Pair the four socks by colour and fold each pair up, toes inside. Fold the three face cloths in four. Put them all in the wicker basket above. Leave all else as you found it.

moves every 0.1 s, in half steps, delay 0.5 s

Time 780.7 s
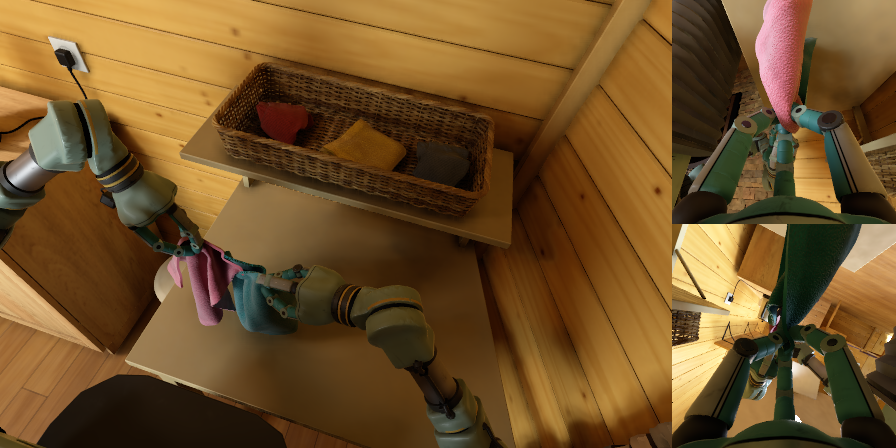C552 R484646334421543544450496413003t500498647i511508648m490507647e567663267 L448639347544588485489522597001t500510648i500494646m491497648e367628342

R503496497498498498500 L497502495502508498500
hold
hold
hold
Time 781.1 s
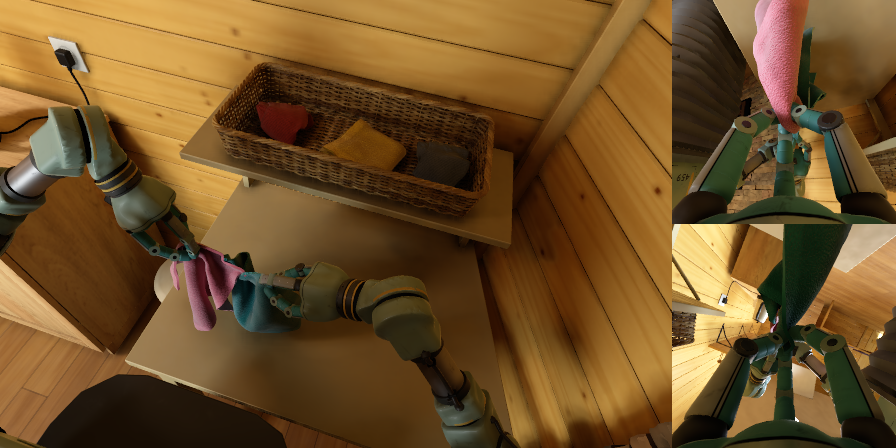C552 R485645334420546539453495412003t500498647i511508648m490507647e569660269 L447642346544588483501518598001t500510648i500494646m491497648e367631341

hold
hold
hold
hold
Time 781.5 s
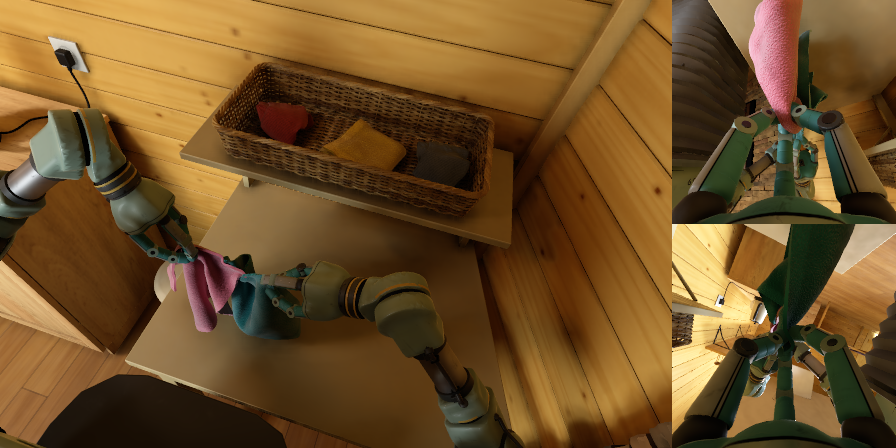C552 R486645334420547538455494411003t500498647i511508648m490507647e570658269 L446643345544588483507516598001t500510648i500494646m491497648e367632341

hold
hold
hold
hold
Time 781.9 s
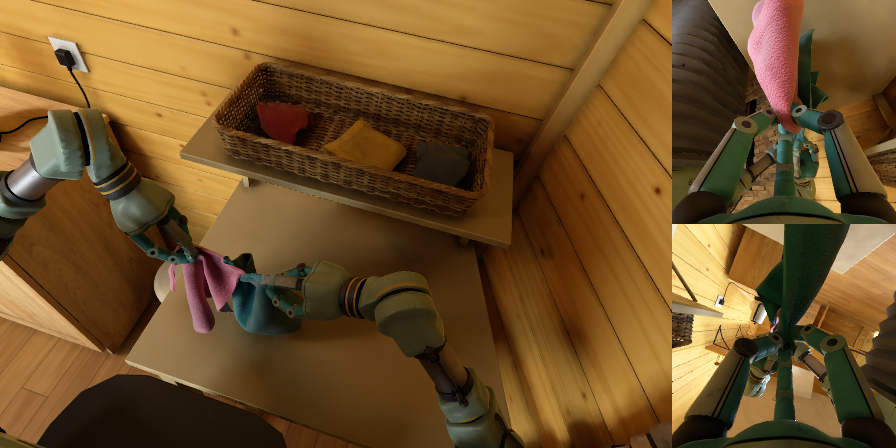C552 R486645334420547538455494411003t500498647i511508648m490507647e570658269 L446643345544588482507516598001t500510648i500494646m491497648e367632341

hold
hold
hold
hold
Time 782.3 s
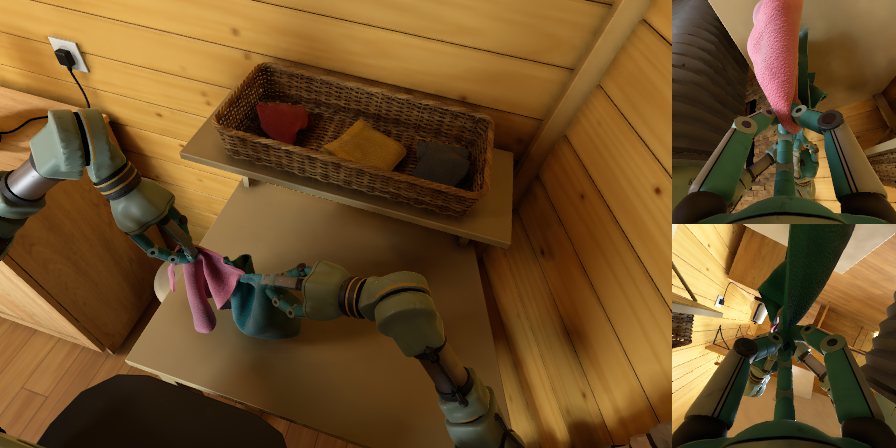C552 R486645334420547538455494411003t500498647i511508648m490507647e570658269 L447642345544588482507516598001t500510648i500494646m491497648e367632341

hold
hold
hold
hold
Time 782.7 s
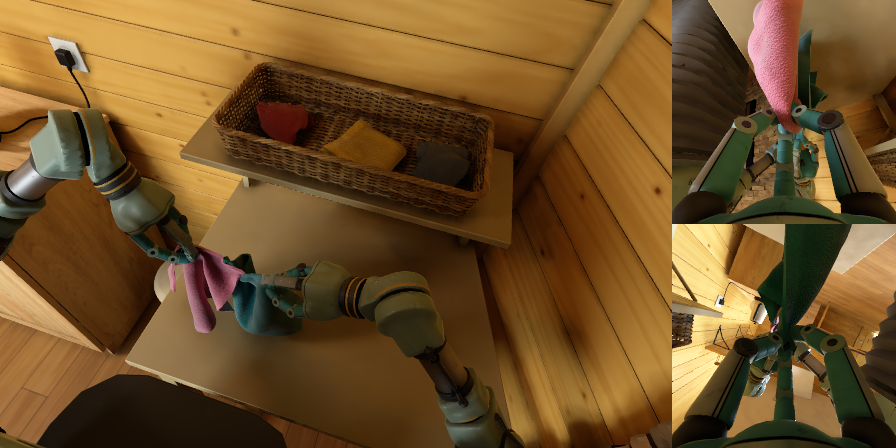C552 R486645334420547538455494411003t500498647i511508648m490507647e570658269 L447642345544588482507516598001t500510648i500494646m491497648e367632341

hold
hold
hold
hold
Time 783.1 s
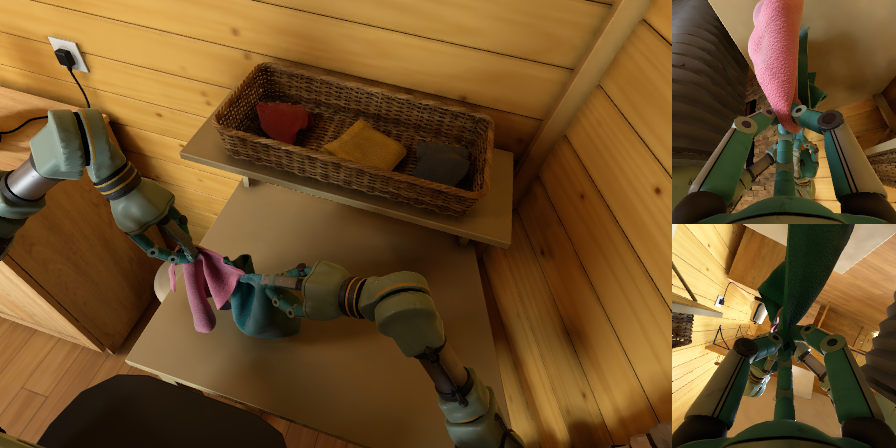C552 R486645334420547538455494411003t500498647i511508648m490507647e570658269 L447642345544588482507516598001t500510648i500494646m491497648e367632341

hold
hold
hold
hold
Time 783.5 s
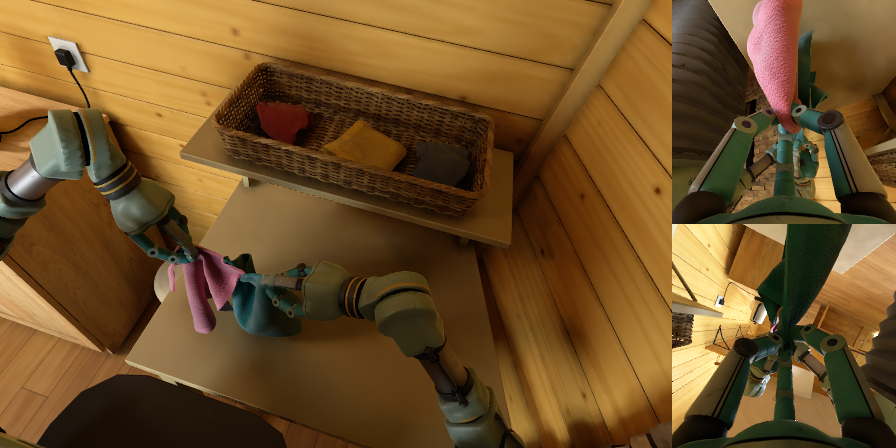C552 R486645334420547538455494411003t500498647i511508648m490507647e570658269 L447642345544588482507516598001t500510648i500494646m491497648e367632341

hold
hold
hold
hold
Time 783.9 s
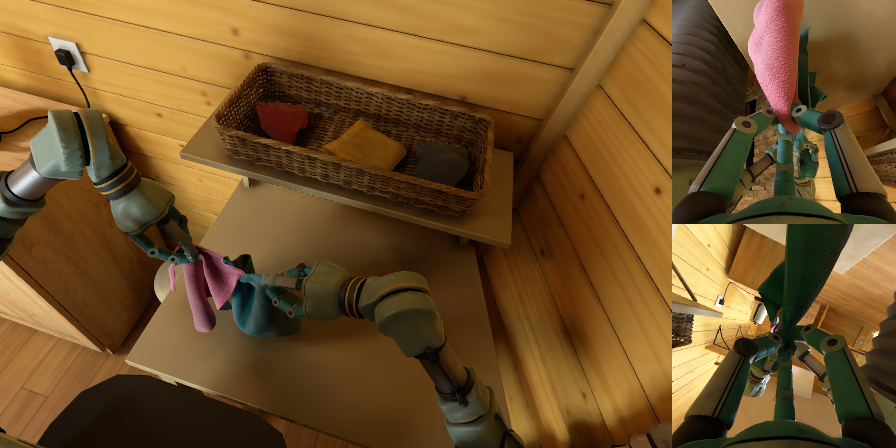C552 R486645334420547538455494411003t500498647i511508648m490507647e570658269 L447642345544588482507516598001t500510648i500494646m491497648e367632341

hold
hold
hold
hold
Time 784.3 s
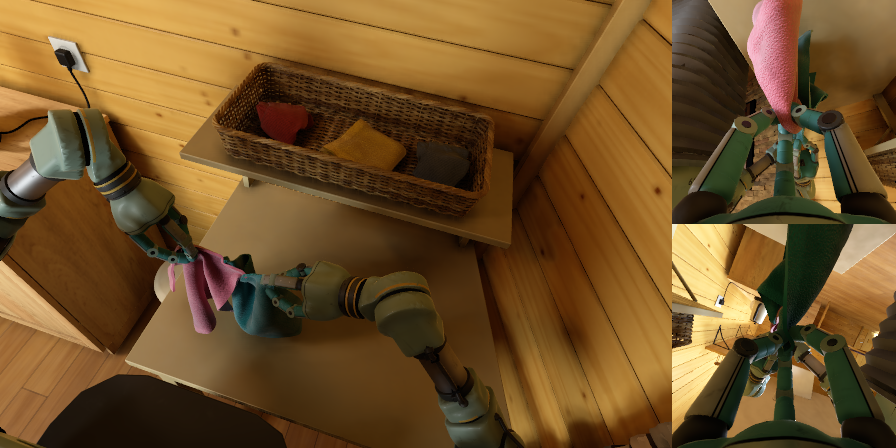C552 R486645334420547538455494411003t500498647i511508648m490507647e570658269 L447642345544588482507516598001t500510648i500494646m491497648e367632341

hold
hold
hold
hold
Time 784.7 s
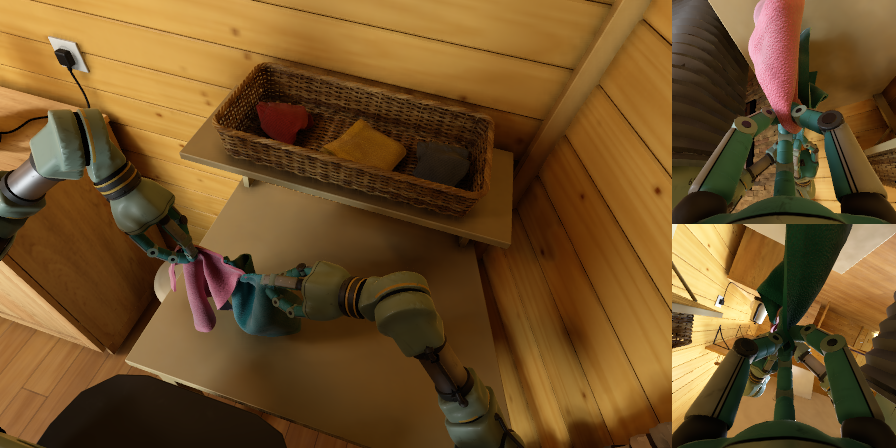C552 R486645334420547538455494411003t500498647i511508648m490507647e570658269 L447642345544588482507516598001t500510648i500494646m491497648e367632341

hold
hold
hold
hold
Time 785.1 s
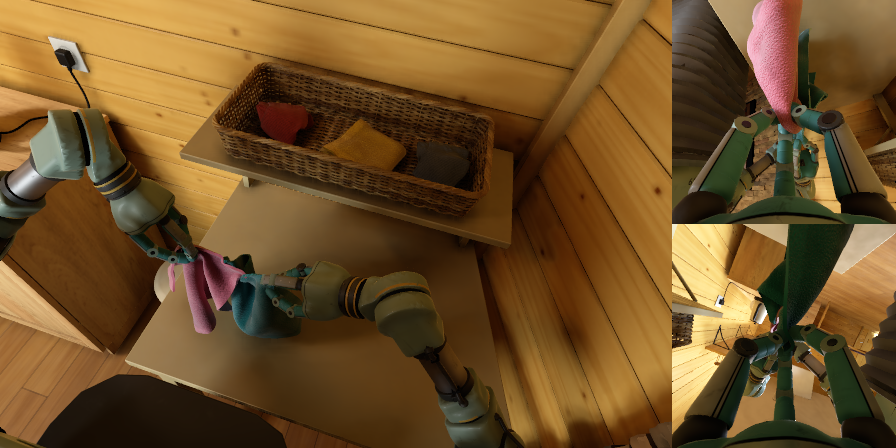C552 R486645334420547538455494411003t500498647i511508648m490507647e570658269 L447642345544588482507516598001t500510648i500494646m491497648e367632341

hold
hold
hold
hold
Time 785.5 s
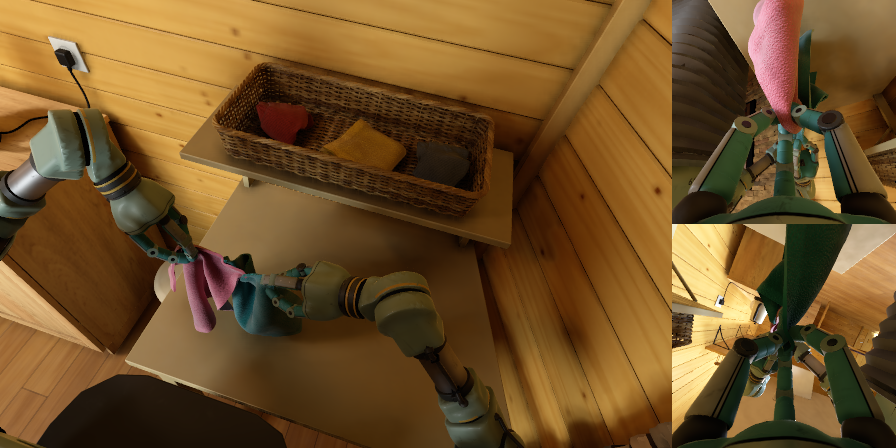C552 R486645334420547538455494411003t500498647i511508648m490507647e570658269 L447642345544588482507516598001t500510648i500494646m491497648e367632341

hold
hold
hold
hold
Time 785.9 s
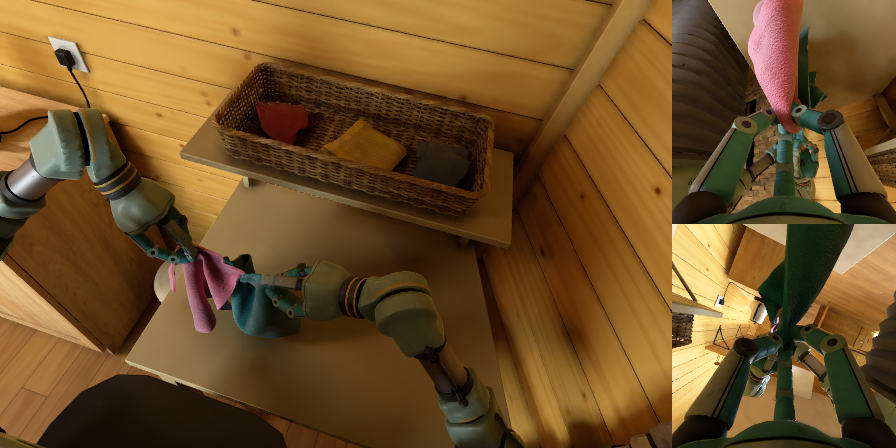C552 R486645334420547538455494411003t500498647i511508648m490507647e570658269 L447642345544588482507516598001t500510648i500494646m491497648e367632341

hold
hold
hold
hold
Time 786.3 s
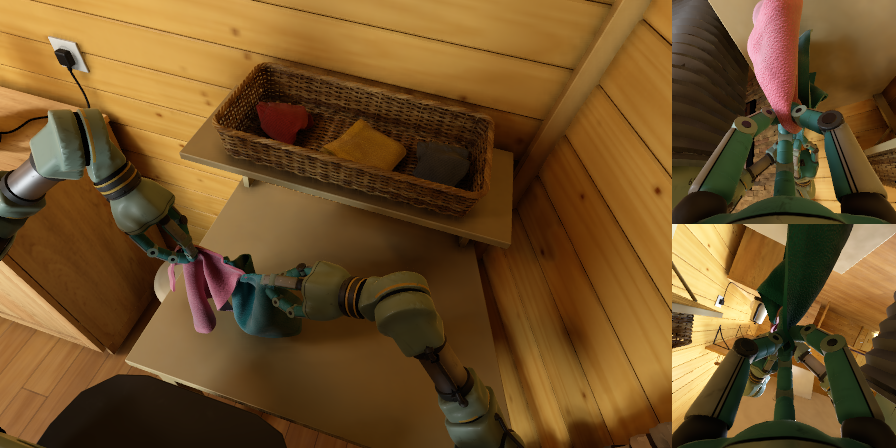C552 R486645334420547538455494411003t500498647i511508648m490507647e570658269 L447642345544588482507516598001t500510648i500494646m491497648e367632341

hold
hold
L496498499
L492498500
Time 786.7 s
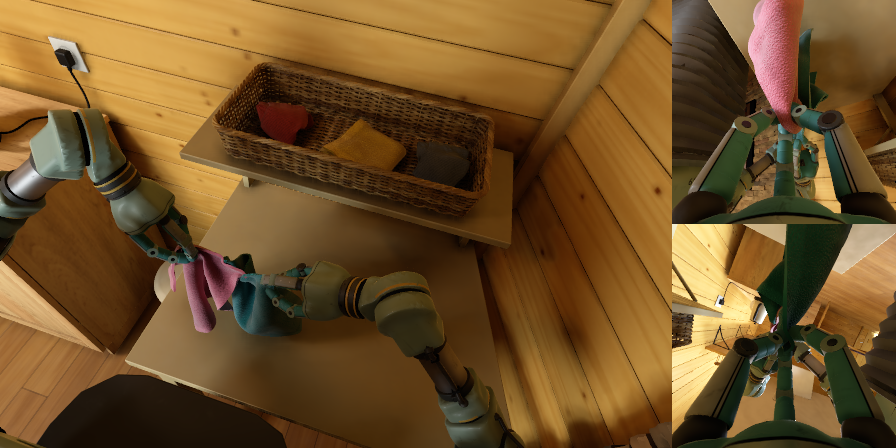C552 R486645334420547538455494411003t500498647i511508648m490507647e570658269 L447642345544588482507516598001t500510648i500494646m491497648e367632341

L489496502
L487496501
hold
hold
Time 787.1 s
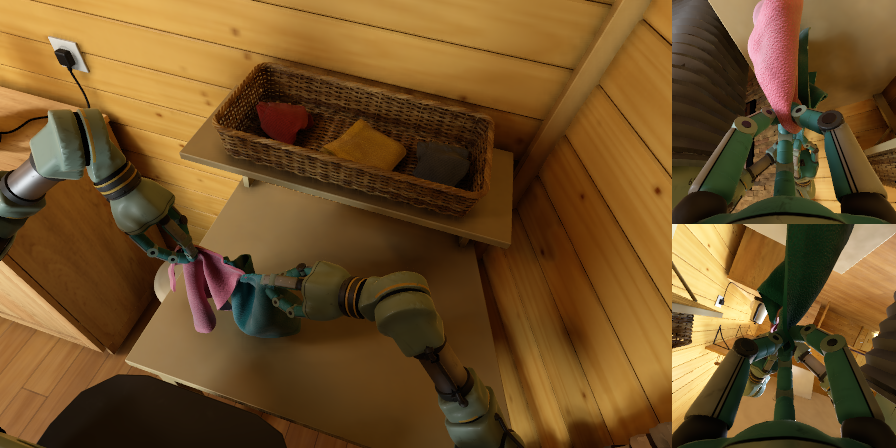C552 R486645334420547538455494411003t500498647i511508648m490507647e570658269 L447642345544588482507516598001t500510648i500494646m491497648e367632341

hold
hold
L496498499
L492498500
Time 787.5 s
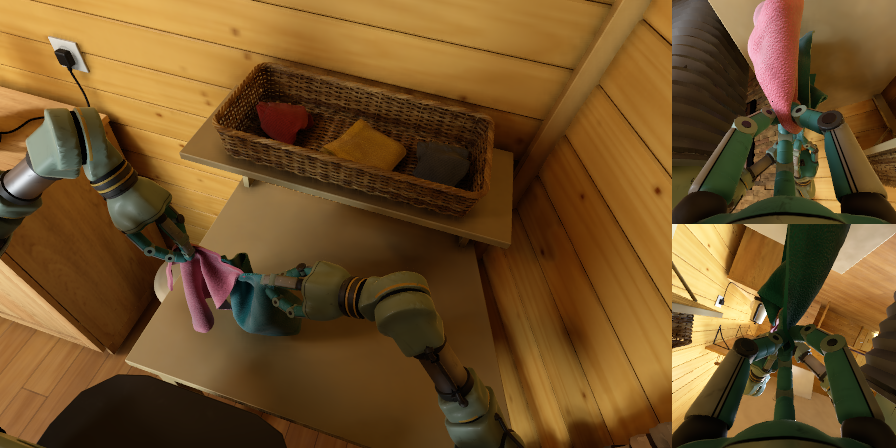C552 R486645334420547538455494411003t500498647i511508648m490507647e570658269 L445642346544588482507516598001t500510648i500494646m491497648e365632340

L490496500
L490496500
L492496500
hold
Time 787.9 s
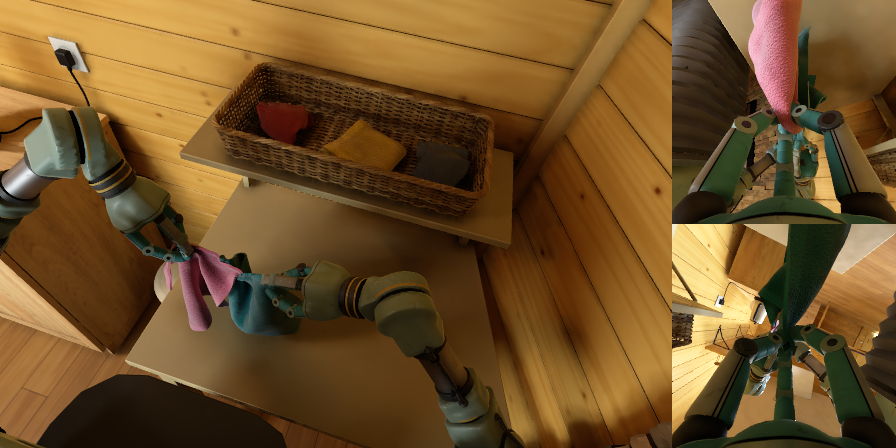C552 R486645334420547538455494411003t500498647i511508648m490507647e570658269 L445642346544588482507516598001t500510648i500494646m491497648e365632340

hold
hold
hold
L497498497
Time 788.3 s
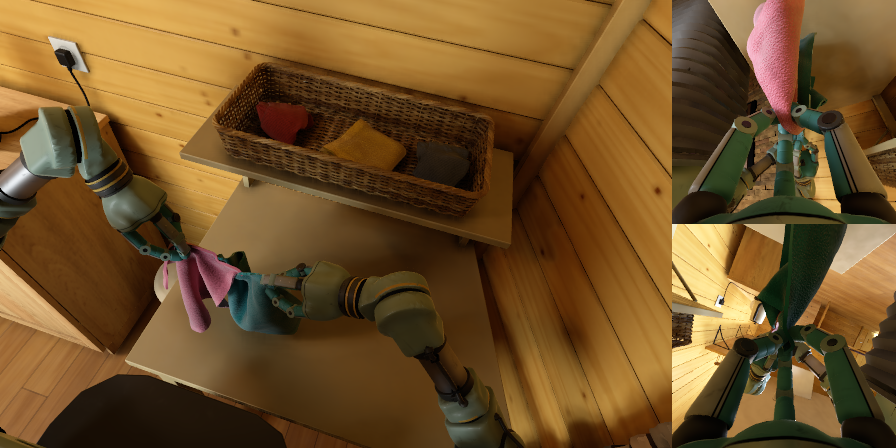C552 R486645334420547538455494411003t500498647i511508648m490507647e570658269 L443642346544588482507516598001t500510648i500494646m491497648e364632339

L492498498
L490496500
L487496501
hold
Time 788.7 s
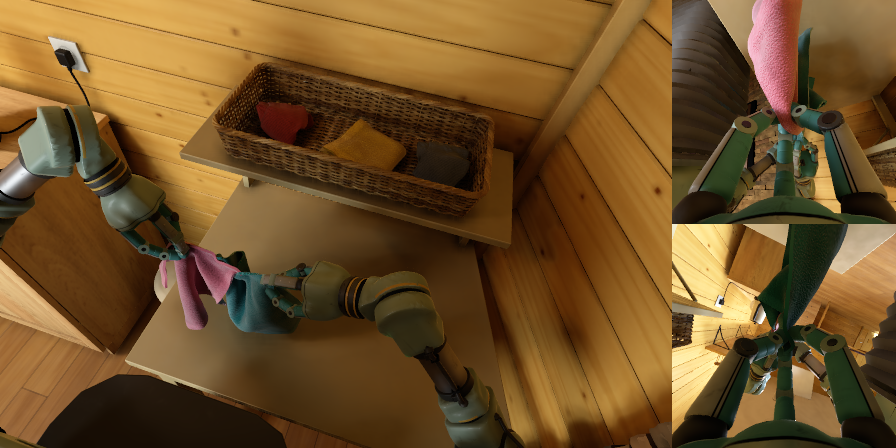C552 R486645334420547538455494411003t500498647i511508648m490507647e570658269 L443642346544588482507516598001t500510648i500494646m491497648e363632339

hold
hold
hold
L496498499
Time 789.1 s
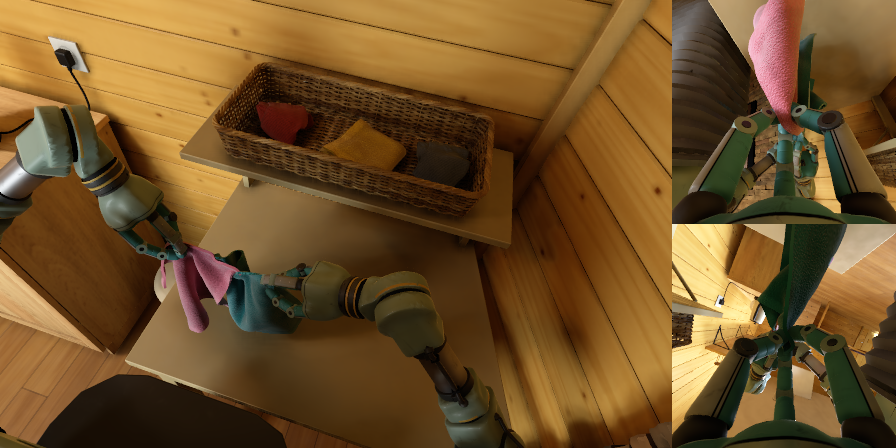C552 R486645334420547538455494411003t500498647i511508648m490507647e570658269 L442642347544588482507516598001t500510648i500494646m491497648e362632339

L492496498
L490496500
L490496500e498506498
L492498500
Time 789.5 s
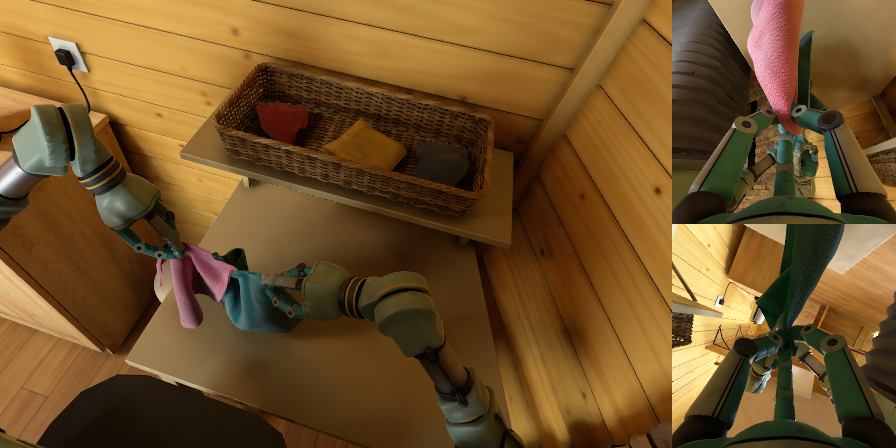C552 R486645334420547538455494411003t500498647i511508648m490507647e570658269 L441642347544588482507516598001t500510648i500494646m491497648e361631338

hold
hold
hold
L500496498
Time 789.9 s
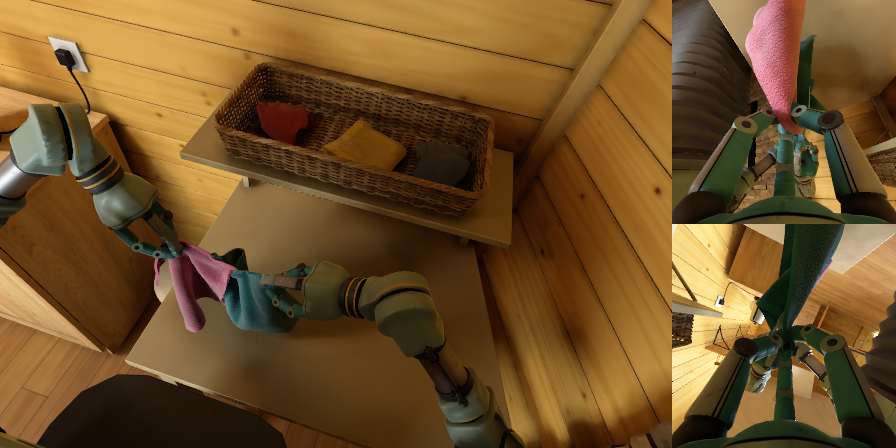C552 R486645334420547538455494411003t500498647i511508648m490507647e570658269 L440642347544588482507516598001t500510648i500494646m491497648e361631338

L498496498
L496496499
L492496500
L489496502
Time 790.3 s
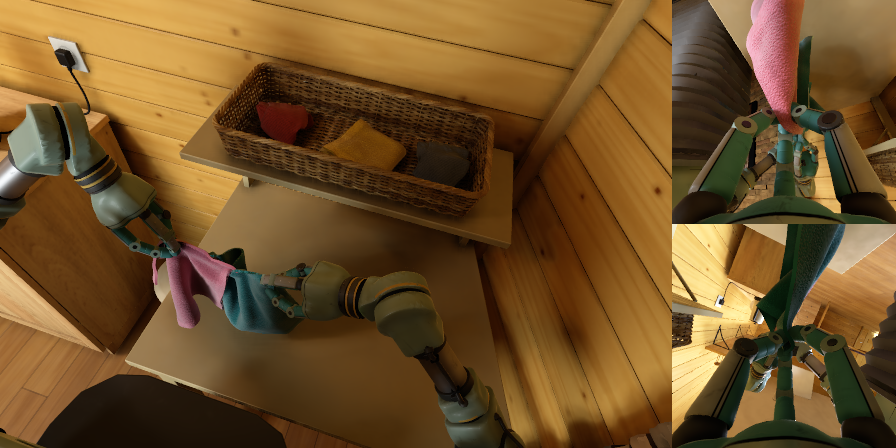C552 R486645334420547538455494411003t500498647i511508648m490507647e570658269 L439642347544588482507516598001t500510648i500494646m491497648e360632338

L489496502
hold
hold
L498498498
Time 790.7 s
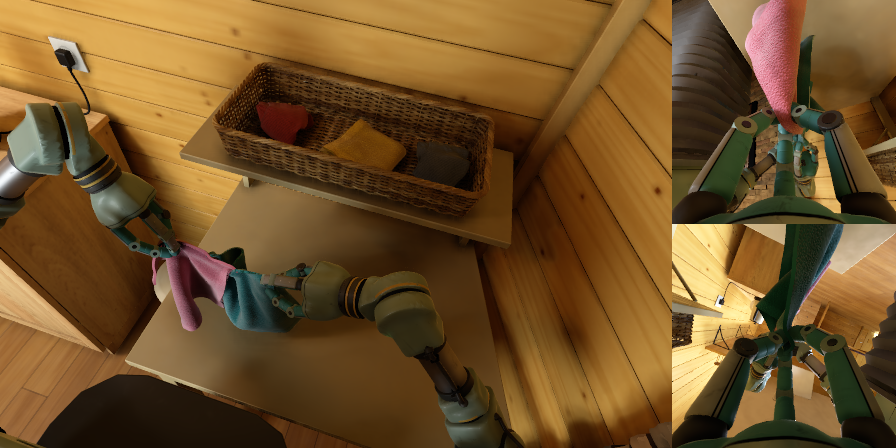C552 R486645334420547538455494411003t500498647i511508648m490507647e570658269 L438642348544588482507516598001t500510648i500494646m491497648e360632338

hold
hold
hold
L496496499
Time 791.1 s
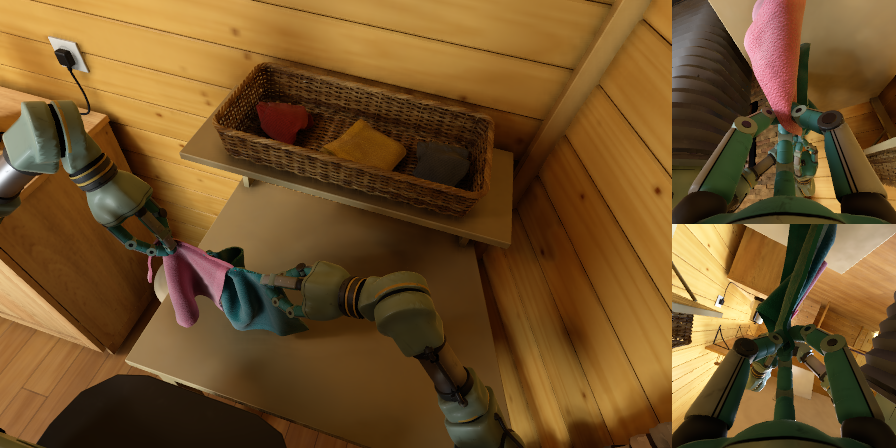C552 R486645334420547538455494411003t500498647i511508648m490507647e570658269 L437642348544588482507516598001t500510648i500494646m491497648e359631337

L492496500
L490496500
L487496501
hold
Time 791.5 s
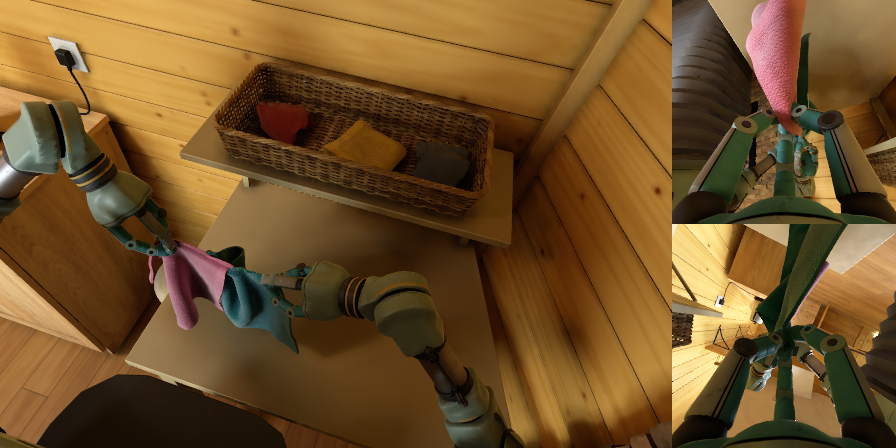C552 R486645334420547538455494411003t500498647i511508648m490507647e570658269 L437642348544588482507516598001t500510648i500494646m491497648e359632337

hold
hold
hold
L496496499
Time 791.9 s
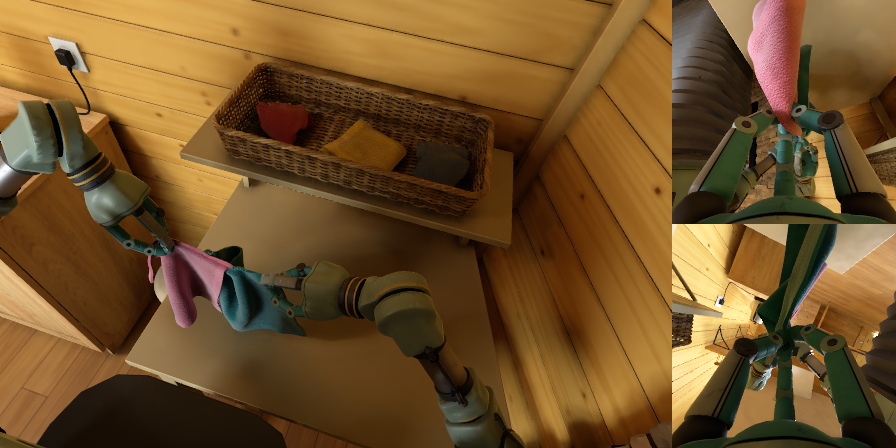C552 R486645334420547538455494411003t500498647i511508648m490507647e570658269 L436642348544588482507516598001t500510648i500494646m491497648e358631337

L492496500
L487496501
L487496501
L490496500
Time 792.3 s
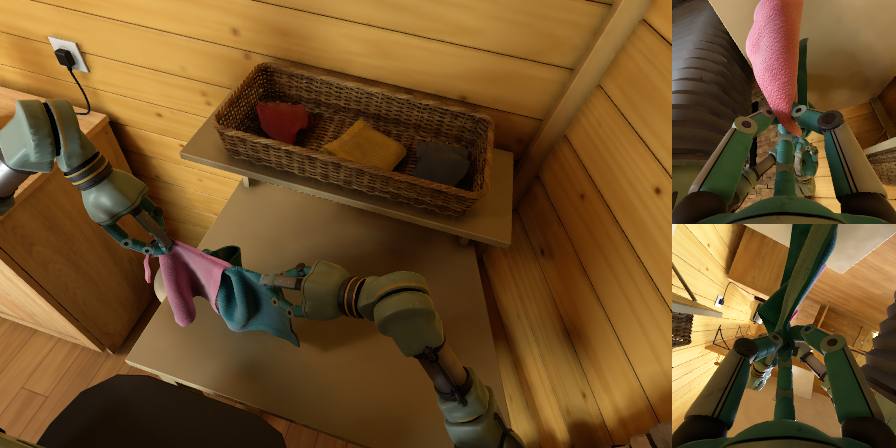C552 R485645334420547538455494411003t500498647i511508648m490507647e570658269 L435642349544588482507516598001t500510648i500494646m491497648e357631336

hold
hold
hold
hold
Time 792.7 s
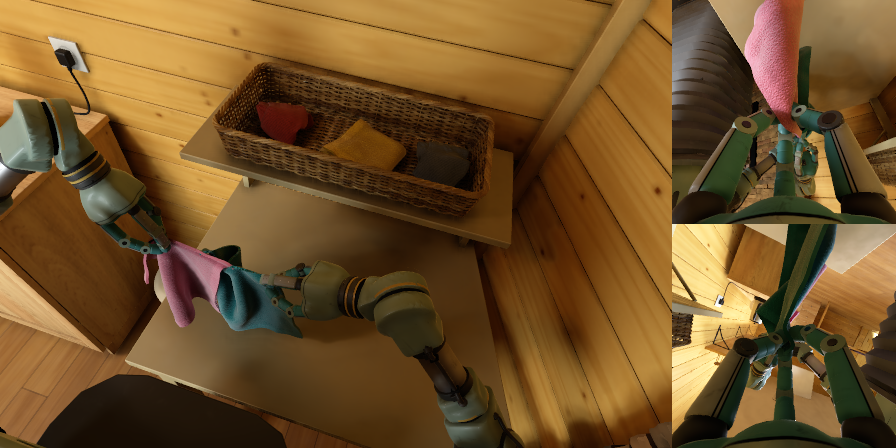C552 R485645334420547538455494411003t500498647i511508648m490507647e570659269 L434642349544588482507516598001t500510648i500494646m491497648e357631336

L494496501
L489496502
L487496503
L487496501
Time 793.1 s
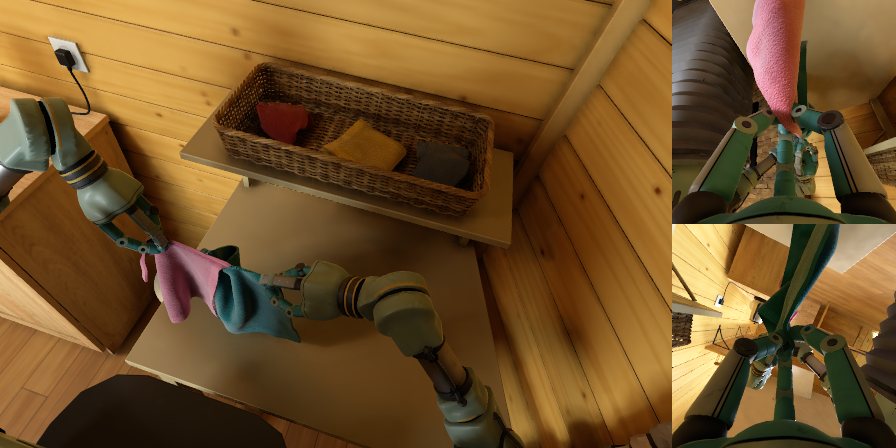C552 R485645334420547537455494411003t500498647i511508648m490507647e570659269 L433642349544588482507516598001t500510648i499494646m491497648e356631335

R505498497500500500500 L489498502
hold
hold
L496496499
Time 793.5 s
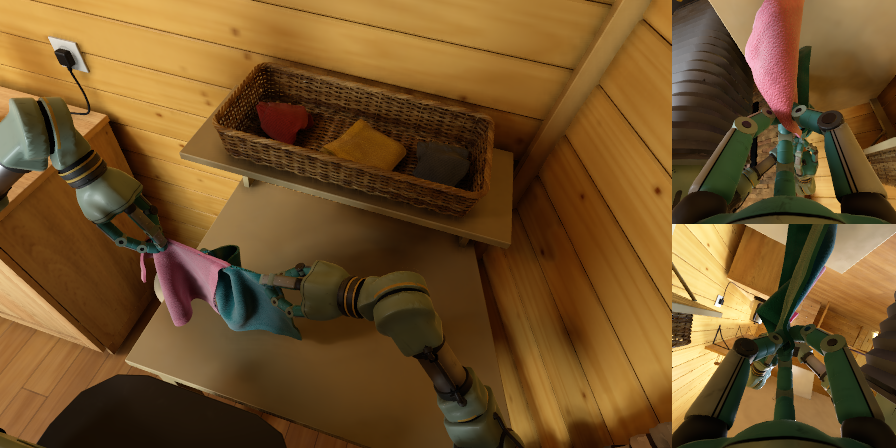C552 R485645334420547537455494411003t500498647i511508648m490507647e570659270 L433642349544588482507516598001t500510648i499494646m491497648e356631335

Lm544523453
hold
hold
hold
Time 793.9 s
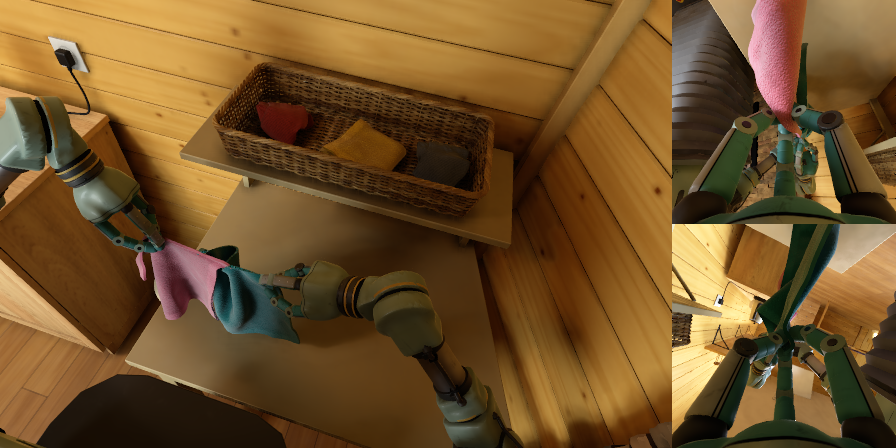C552 R485645334420547537455494411003t500498647i511508648m490508647e570659270 L432642350544588482507516598001t500510648i499494646m491497649e355631335

hold
hold
hold
hold
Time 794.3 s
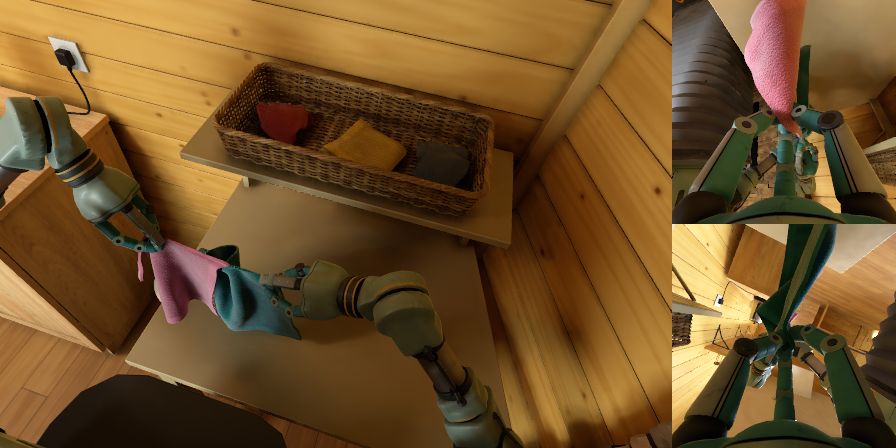C552 R485645334420547537455494411003t500498647i511508648m490508647e570659270 L432642350544588482507516598001t500510648i499494646m491497649e355631335

hold
hold
hold
hold
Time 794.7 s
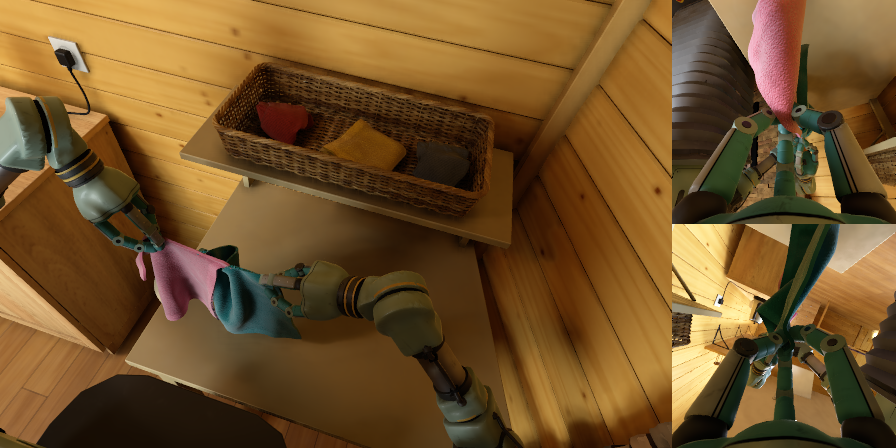C552 R485645334420547537455494411003t500498647i511508648m490508647e570659270 L432642350544588482507516598001t500510648i499494646m491497649e355631335

hold
hold
hold
hold
